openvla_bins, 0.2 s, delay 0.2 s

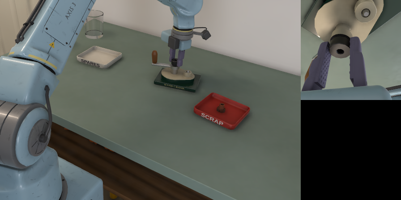R 94 -126 1008, -6 83 56, 61 47 -64, 28. Base. Camera 527, 6 -83 -55

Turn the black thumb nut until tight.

126 128 127 125 160 149 88 128 128 128
